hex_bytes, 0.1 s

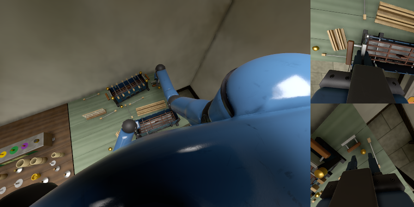R 41 807 628, 1 97 26, 100 0 -5, 36. L -155 770 174, -8 98 19, 93 0 36, 10. Base. Camera 930, 0 90 43, 100 0 0

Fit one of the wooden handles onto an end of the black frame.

8008008008008008009EE7FC81A809800800800FEF800800800
